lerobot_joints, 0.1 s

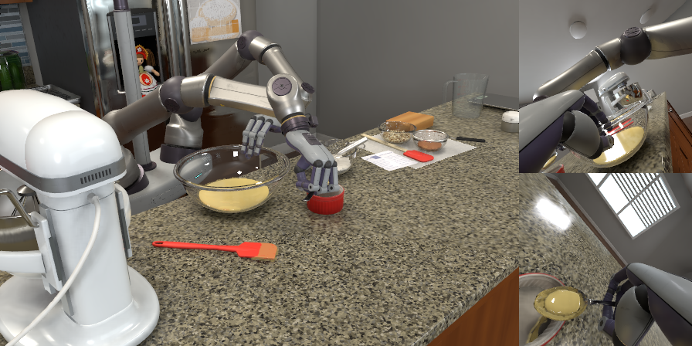R joints -10 57 46 -60 57 45, 755 -290 68, -2 -26 -97, 93 -36 8, 0, tips 17 42 113, 23 53 113, 6 31 98, -10 29 100. L joints -15 47 83 84 61 -119, 498 -138 85, -2 -78 -63, -15 63 -76, 4, tips 17 -43 136, 24 -67 138, 6 -59 138, -13 -67 134. Camera 1148 -1169 542, -47 79 -39, 87 50 -4
{"right_j1.pos": -9.9, "right_j2.pos": 57.3, "right_j3.pos": 45.9, "right_j4.pos": -59.6, "right_j5.pos": 57.3, "right_j6.pos": 45.3, "right_grip.pos": 0, "right_thumb_x.pos": 17.3, "right_thumb_y.pos": 42.4, "right_thumb_z.pos": 113.1, "right_index_x.pos": 23.3, "right_index_y.pos": 53.5, "right_index_z.pos": 112.8, "right_middle_x.pos": 5.5, "right_middle_y.pos": 31.1, "right_middle_z.pos": 97.7, "right_ring_x.pos": -10.5, "right_ring_y.pos": 29.2, "right_ring_z.pos": 100.5, "left_j1.pos": -14.9, "left_j2.pos": 47.2, "left_j3.pos": 82.9, "left_j4.pos": 84.0, "left_j5.pos": 61.0, "left_j6.pos": -118.9, "left_grip.pos": 4, "left_thumb_x.pos": 16.6, "left_thumb_y.pos": -43.2, "left_thumb_z.pos": 136.0, "left_index_x.pos": 23.9, "left_index_y.pos": -67.3, "left_index_z.pos": 138.0, "left_middle_x.pos": 5.5, "left_middle_y.pos": -59.5, "left_middle_z.pos": 137.8, "left_ring_x.pos": -13.2, "left_ring_y.pos": -67.2, "left_ring_z.pos": 133.5}

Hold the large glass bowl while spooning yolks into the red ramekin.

{"right_j1.pos": -10.9, "right_j2.pos": 56.5, "right_j3.pos": 52.0, "right_j4.pos": -72.5, "right_j5.pos": 56.6, "right_j6.pos": 51.8, "right_grip.pos": 0, "right_thumb_x.pos": 18.3, "right_thumb_y.pos": 47.3, "right_thumb_z.pos": 109.6, "right_index_x.pos": 23.5, "right_index_y.pos": 51.8, "right_index_z.pos": 111.3, "right_middle_x.pos": 5.5, "right_middle_y.pos": 31.1, "right_middle_z.pos": 99.5, "right_ring_x.pos": -10.5, "right_ring_y.pos": 29.1, "right_ring_z.pos": 100.0, "left_j1.pos": -14.8, "left_j2.pos": 47.2, "left_j3.pos": 83.1, "left_j4.pos": 84.2, "left_j5.pos": 61.2, "left_j6.pos": -119.2, "left_grip.pos": 0, "left_thumb_x.pos": 17.6, "left_thumb_y.pos": -52.9, "left_thumb_z.pos": 133.6, "left_index_x.pos": 23.1, "left_index_y.pos": -61.5, "left_index_z.pos": 136.5, "left_middle_x.pos": 5.5, "left_middle_y.pos": -55.7, "left_middle_z.pos": 135.9, "left_ring_x.pos": -13.3, "left_ring_y.pos": -66.1, "left_ring_z.pos": 132.9}
